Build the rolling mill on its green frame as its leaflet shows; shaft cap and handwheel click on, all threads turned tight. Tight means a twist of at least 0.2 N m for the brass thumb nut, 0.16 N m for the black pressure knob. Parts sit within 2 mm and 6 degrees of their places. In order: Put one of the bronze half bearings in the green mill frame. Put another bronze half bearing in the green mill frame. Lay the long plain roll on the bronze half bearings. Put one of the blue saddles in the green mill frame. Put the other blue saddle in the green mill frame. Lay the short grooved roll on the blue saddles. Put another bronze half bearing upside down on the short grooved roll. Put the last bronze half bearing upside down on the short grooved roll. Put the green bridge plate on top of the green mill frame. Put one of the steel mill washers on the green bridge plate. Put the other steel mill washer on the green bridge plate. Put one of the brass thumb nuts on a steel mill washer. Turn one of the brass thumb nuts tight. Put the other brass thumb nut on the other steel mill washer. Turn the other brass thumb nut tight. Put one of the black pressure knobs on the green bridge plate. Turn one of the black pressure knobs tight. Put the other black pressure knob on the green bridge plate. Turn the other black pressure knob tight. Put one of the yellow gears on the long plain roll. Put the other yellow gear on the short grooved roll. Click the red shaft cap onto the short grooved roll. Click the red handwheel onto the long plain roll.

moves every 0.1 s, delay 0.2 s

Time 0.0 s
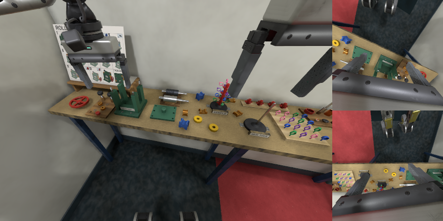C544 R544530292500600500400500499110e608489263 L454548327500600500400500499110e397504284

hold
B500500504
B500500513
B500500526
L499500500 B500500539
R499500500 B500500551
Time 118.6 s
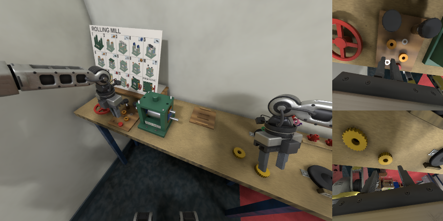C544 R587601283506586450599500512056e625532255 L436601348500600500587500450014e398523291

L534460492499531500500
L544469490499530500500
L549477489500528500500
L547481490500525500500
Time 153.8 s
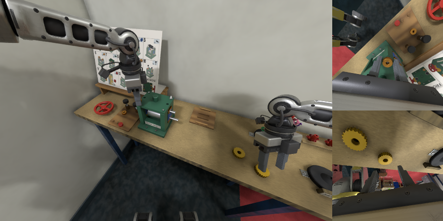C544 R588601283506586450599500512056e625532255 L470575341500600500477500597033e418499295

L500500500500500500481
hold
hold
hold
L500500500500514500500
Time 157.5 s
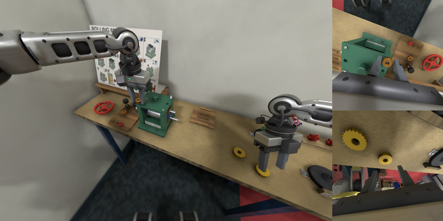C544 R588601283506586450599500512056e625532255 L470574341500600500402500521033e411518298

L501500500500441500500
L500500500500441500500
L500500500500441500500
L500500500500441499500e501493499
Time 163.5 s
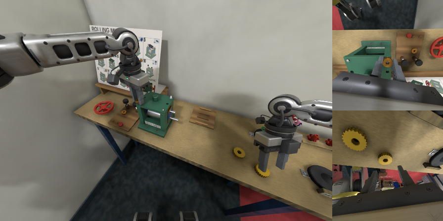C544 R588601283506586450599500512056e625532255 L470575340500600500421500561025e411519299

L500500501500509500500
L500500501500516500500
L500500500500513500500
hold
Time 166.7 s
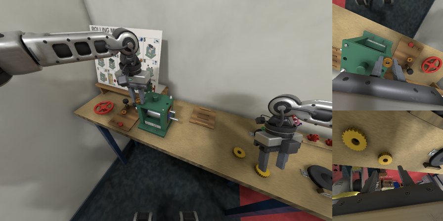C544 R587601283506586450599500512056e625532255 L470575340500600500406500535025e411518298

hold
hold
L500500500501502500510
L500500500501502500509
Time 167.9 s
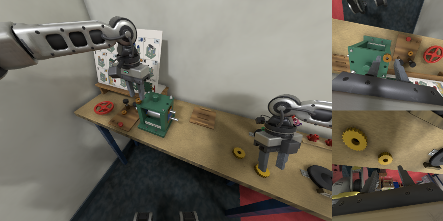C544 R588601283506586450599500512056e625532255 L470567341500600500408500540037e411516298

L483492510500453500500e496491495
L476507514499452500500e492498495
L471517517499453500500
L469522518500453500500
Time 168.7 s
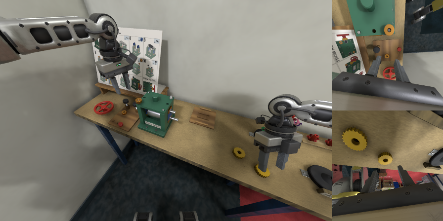C544 R588601283506586450599500512056e625532255 L452569351500600499442500419037e407513295

L482530511500453501500
L487534507500453500500
L493536504501454500500e499511501
L497538502501455500500e502510503
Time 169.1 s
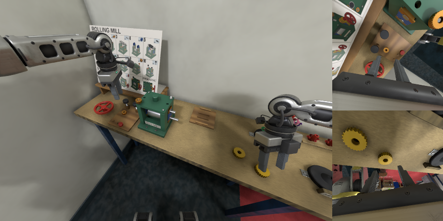C544 R588601283506586450599500512056e625532255 L443581357500600499508499400037e406519295

L500534501500460500500e503512503
L500529500500468500500
L500520500500477500500
L500513500500485500500
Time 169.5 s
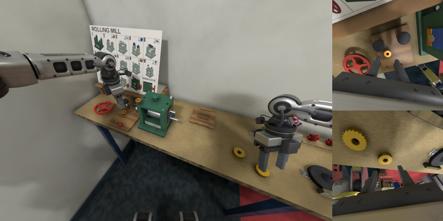C544 R587601283506586450599500512056e625532255 L441596358500600500564500423037e406524297

L500507500500492500500
L500503500
L500500500500499500500
L500500500
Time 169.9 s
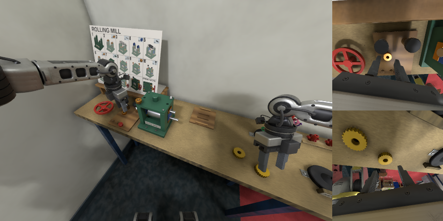C544 R588601283506586450599500512056e625532255 L441601358500600500578500437037e407527297

hold
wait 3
L500510500
L500520499
L500521499
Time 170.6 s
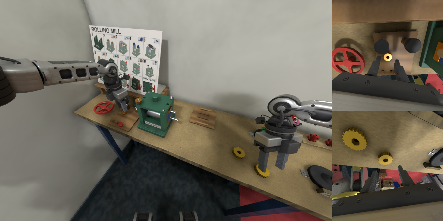C544 R588601283506586450599500512056e625532255 L441601358500600500578500437037e407527297

L500514500
L500507500
L500503500501500500477
hold
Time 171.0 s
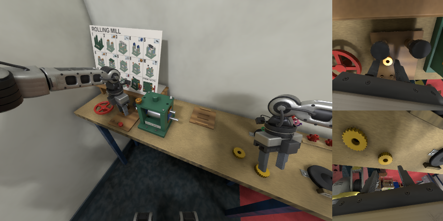C544 R588601283506586450599500512056e625532255 L441609358500600500578500437037e408531298

hold
hold
L500498500499499500500
L500488500499496500500
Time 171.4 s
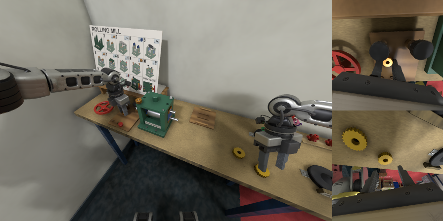C544 R588601283506586450599500512056e625532255 L441609358500600500578500438025e408531298

L501475501500491500500
L500458501501479500500
L500446500500467500500
L505440499499460500500
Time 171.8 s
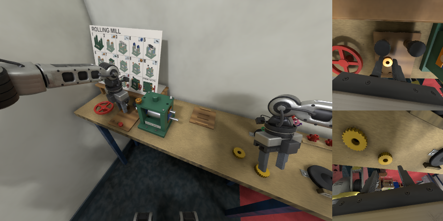C544 R588601283506586450599500512056e625532255 L441602358500600500584500446025e407529297

L512442498499457500500e507468498
L525450497500455500500
L538460495500453500500
L551474493499455500500
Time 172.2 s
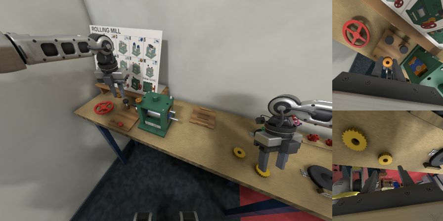C544 R588601283506586450599500512056e625532255 L445577357500600500600500502025e407516296

L558484493499457500500
L561489493500458500500
L562489493500459500500
L562490492500459500500
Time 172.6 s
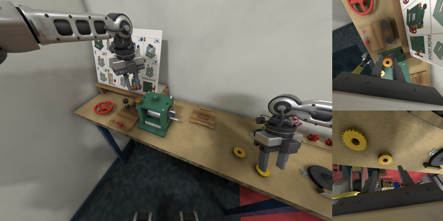C544 R588601283506586450599500512056e625532255 L467567354500600500578500562025e418508299

L561491492500460500500
L556492493500462500500
L548495494500465499500e542496499
L535505496500470499500
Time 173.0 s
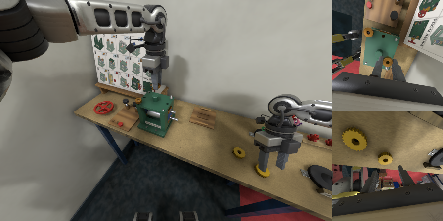C544 R588601283506586450599500512056e625532255 L493563351500600500531500595025e438505302

L523513498500474500500
L511515499500482500500
L504512499500489500500
L500506500
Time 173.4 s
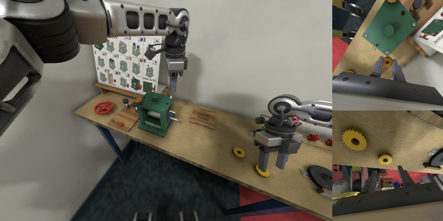C544 R588601283506586450599500512056e625532255 L507566349500600499489500599025e452505301

L500502500500498500500
L500501500
hold
hold
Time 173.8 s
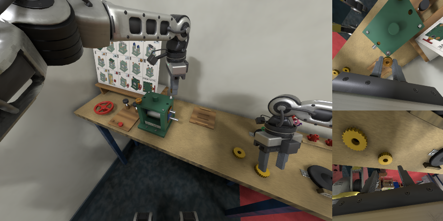C544 R588601283506586450599500512056e625532255 L507568349500600500482500598025e453506302

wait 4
L495503499
L491507498
L492509498
L497510499
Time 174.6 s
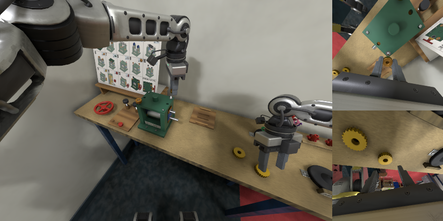C544 R587601283506586450599500512056e625532255 L506569349500600500482500598025e452506302

L500509500
L500507500
hold
hold
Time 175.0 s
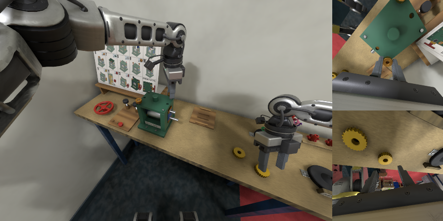C544 R588601283506586450599500512056e625532255 L504573349500600500482500598025e450507302

L499501499500524500500
L499501499500549500500
L499501499500560500500
L499501500500562500500
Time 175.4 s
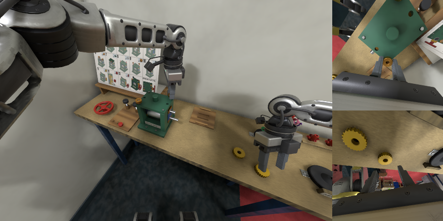C544 R587601283506586450599500512056e625532255 L504573349500600500494500600025e449508303

L499501500500562500500
L499501500500562500500
L499501500500561500500
L499501500500561500500
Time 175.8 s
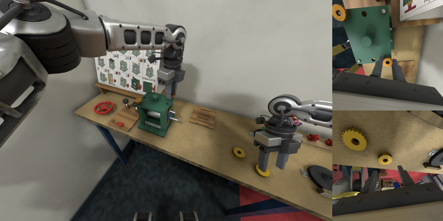C544 R588601283506586450599500512056e625532255 L504573349500600500574500567025e448511304

L499501500500561500500
L499501500500561500500
L499501500500561500500
L500501500500561500500
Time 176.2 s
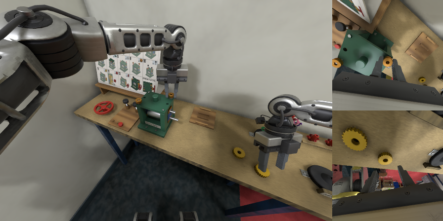C544 R588601283506586450599500512056e625532255 L504573349500600500599500484025e447514305

L500501500500561500500
L500501500500561500500e499502500
L500501500500561500500
L500501500500561500500
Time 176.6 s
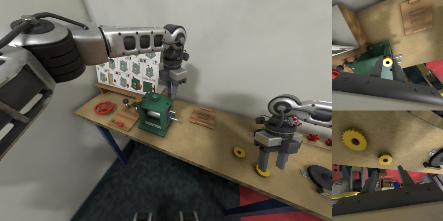C544 R588601283506586450599500512056e625532255 L504574349500600500550500413025e447516305

L500501500500561500500
L500501499500561500500
L500501499500562500500
L500501499500562500500
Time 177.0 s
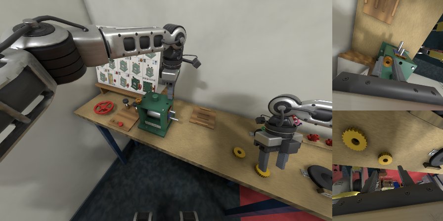C544 R588601283506586450599500512056e625532255 L504573349500600500464500407025e446517305

L500501499500561500500
L500501499500561500500
L500501499500561500500
L499501499500557500510
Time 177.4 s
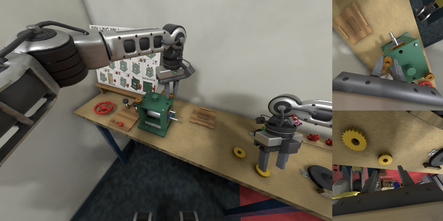C544 R588601283506586450599500512056e625532255 L504573349500600500405500470025e446519306

L499501499500536500508
L500500500500514500500
hold
L501500500500496500500
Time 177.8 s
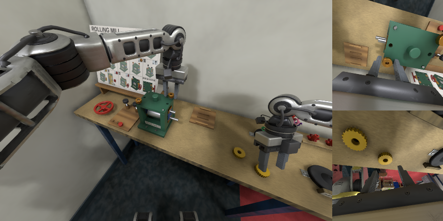C544 R588601283506586450599500512056e625532255 L504574349500600500410500543033e446521306

L500500500500475500500
L500500500500453500500e500494499
L500499500500442500500
L500499500500440500500
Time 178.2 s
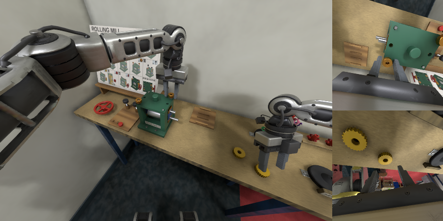C544 R588601283506586450599500512056e625532255 L504574349500600500405500532033e446521306

L500500500500440500500
L500500500500440500500
L500500500500440500500
L500500500500440500500
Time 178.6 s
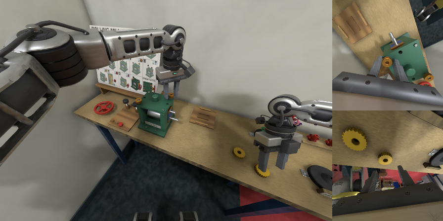C544 R588601283506586450599500512056e625532255 L504574349500600500414500449033e446519306

L500500500500440500500
L500500500500440500500
L500500500500440500500
L500500500500440500500
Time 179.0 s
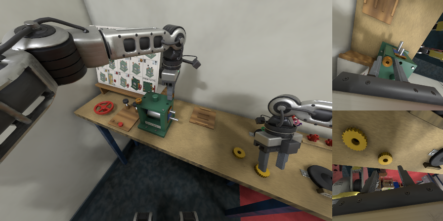C544 R588601283506586450599500512056e625532255 L504574349500600500485500401033e446517305

L500500500500440500500e501492498
L500500500500440500500
L501500500500440500500
L501500500500440500500
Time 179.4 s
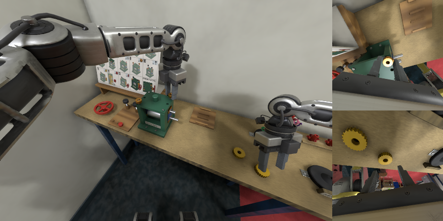C544 R588601283506586450599500512056e625532255 L504574349500600500566500425033e447515305

L500500500500439500500
L500500500500439500500
L500500500500440500500
L500500500500440500500
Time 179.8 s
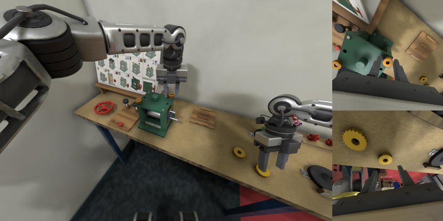C544 R588601283506586450599500512056e625532255 L504574349500600500600500504033e447513304

L499500500500440500500
L500500500499440500500
L500500500499440500500
L500500500500443500500e505490497
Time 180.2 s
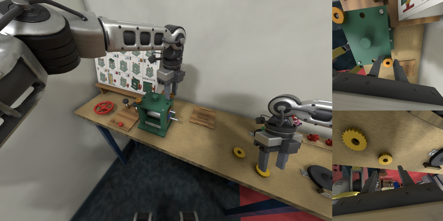C544 R588601283506586450599500512056e625532255 L504574349500600500561500580033e448511304

L500500500500458500500
L500499500500476500481
L500500500500490500500
hold
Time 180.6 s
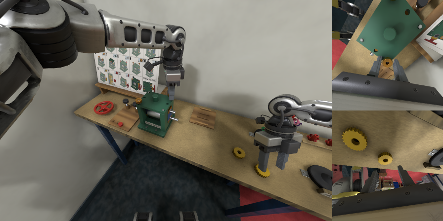C544 R588601283506586450599500512056e625532255 L504574349500600500488500599033e450508303

hold
L500500500500505500500
L500500500500525500500
L500500500500547500500
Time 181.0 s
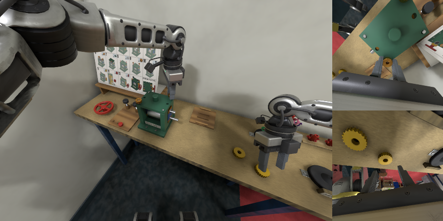C544 R588601283506586450599500512056e625532255 L504574349500600500479500598025e450507302

L500500499500559500500
L500500499500561500500
L500500499500561500500
L500500499500562500500
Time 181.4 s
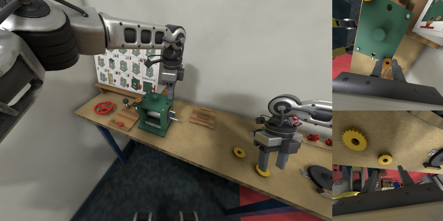C544 R588601283506586450599500512056e625532255 L504574349500600500535500594025e449509303

L500500499500562500500
L500500499500561500500
L500500499500561500500
L499500499500562500500
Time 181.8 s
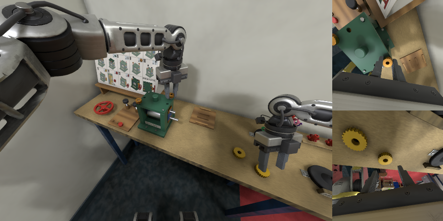C544 R588601283506586450599500512056e625532255 L504574349500600500595500531025e448513304

L499500499500562500500
L499500499500561500500
L499500499500561500500
L499500499500562500500
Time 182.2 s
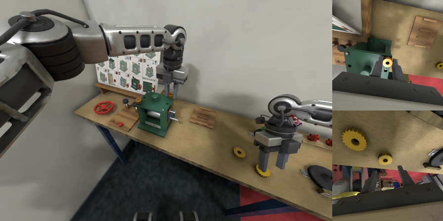C544 R587601283506586450599500512056e625532255 L504574349500600500583500444025e447515305

L499500499500562500500
L499500499500561500500
L499500499500561500500
L499500500500562500500e499501500
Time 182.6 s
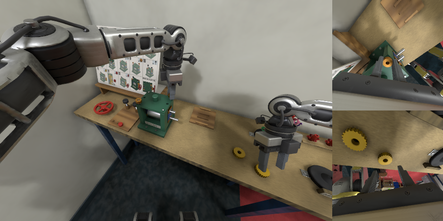C544 R587601283506586450599500512056e625532255 L504574349500600500508500400025e446517305

L499500500500562500500
L499500500500561500500
L499500500500561500500
L499500500500561500500
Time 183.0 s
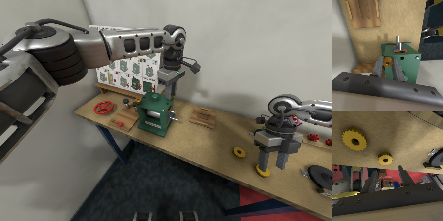C544 R587601283506586450599500512056e625532255 L504574349500600500427500432025e446518305

L499500500500561500500
L499500500500557500510
L499500500500537500508
hold
